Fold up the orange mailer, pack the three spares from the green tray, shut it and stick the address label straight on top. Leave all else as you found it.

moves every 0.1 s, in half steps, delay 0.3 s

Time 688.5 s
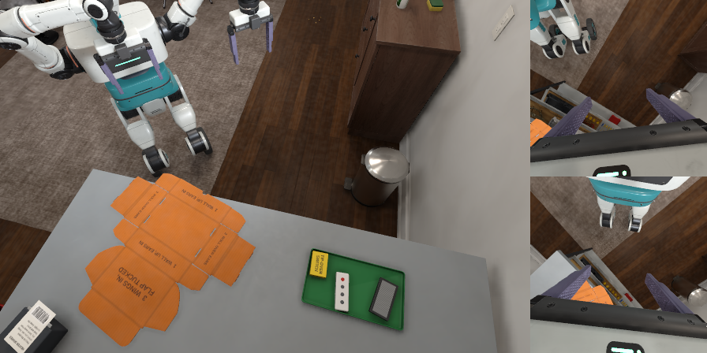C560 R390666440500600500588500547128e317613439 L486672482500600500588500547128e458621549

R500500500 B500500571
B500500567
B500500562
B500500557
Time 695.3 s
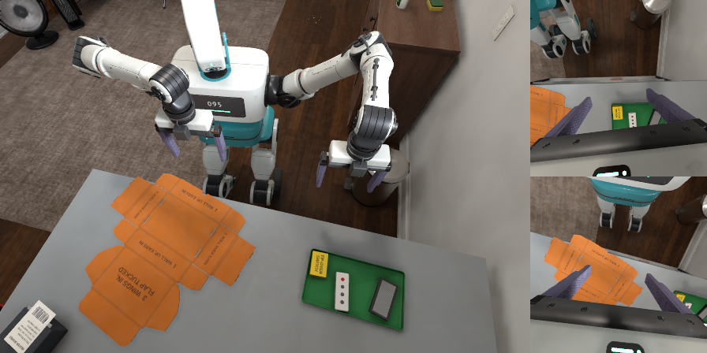C560 R448666364500600500599500484128e389613406 L549672339500600500599500484128e568620412

B500500474
L502500500 B500500482
B500500490
R502500500 L502500502
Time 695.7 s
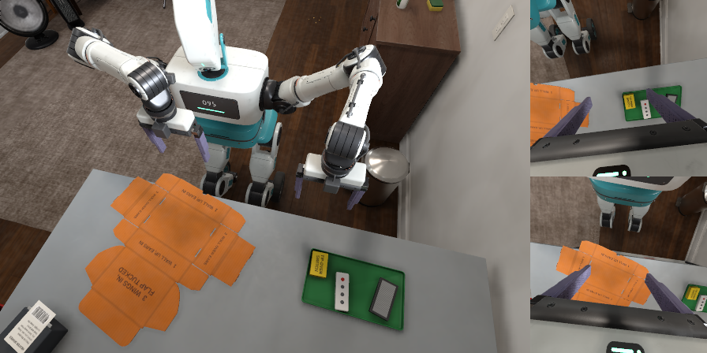C560 R437666366500600500596500473128e383613416 L534672330500600500596500473128e562621399

L502500502
hold
hold
hold
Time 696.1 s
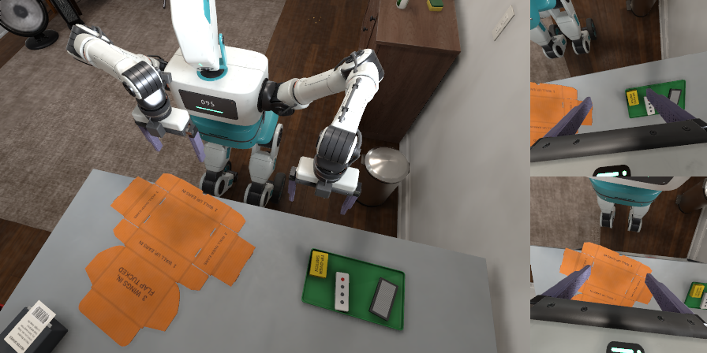C560 R435666367500600500595500470128e382613419 L531672328500600500595500470128e560621395

L502500500
L506500501500498500500
L515498503498496500500
L525496503496492503500
L534496506496490503500
L542498508496488503500
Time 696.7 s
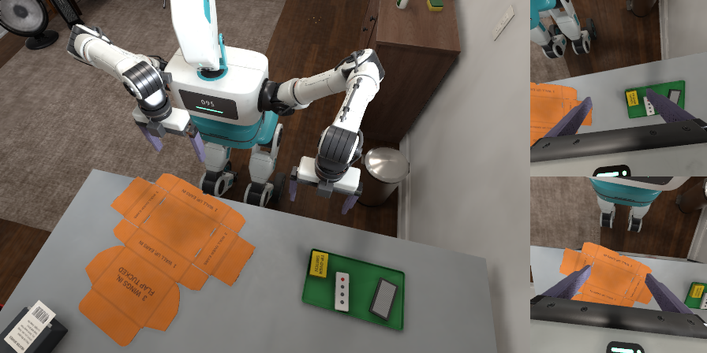C560 R435666367500600500595500470128e382613418 L532672328500600500596500471128e560621396

L549500511494486503500
L553504512495484505500
L555508512495482507500
L558512513495482507500
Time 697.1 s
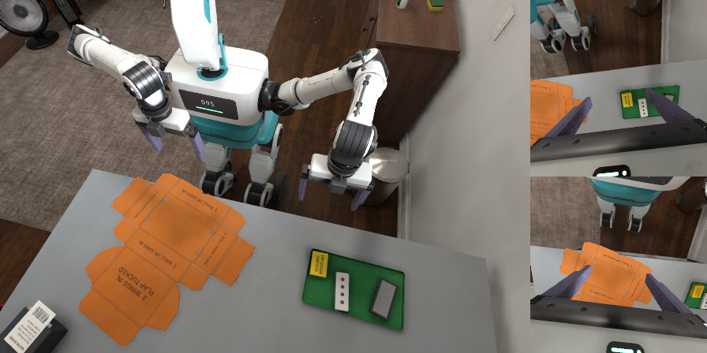C560 R435666367500600500595500470128e382613418 L539672329498600497598501478128e565623399

L556518516495482507500
L552526514496482509500
L547534511496484511500
L538538509498486511500e537566513
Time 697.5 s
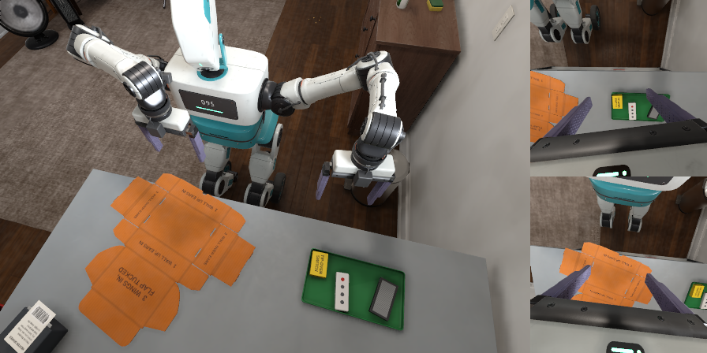C560 R435666367500600500595500470128e382613418 L551673332494600492599506491128e574630406

L527542505498486513500e532568508
L514546497498488513500e526572499
L502548489498492511500e520572488
L489548484498494511500e514574479
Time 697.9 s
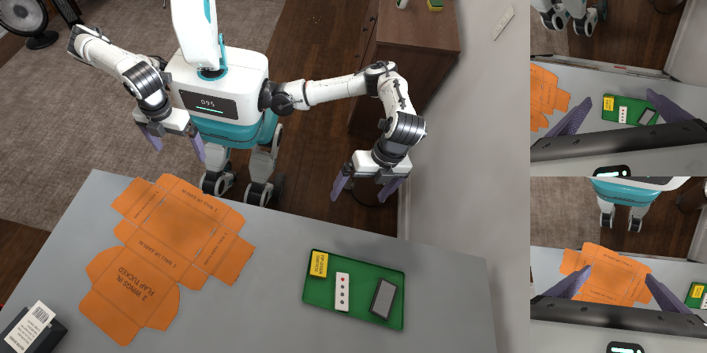C560 R435666367500600500595500470128e382613418 L561680334487598488599514503128e583643411

L475544476498498511500e506570468
L459540469498504509500e500570457
L444536464497510507500e490564449
L429528459495516507500e483556442
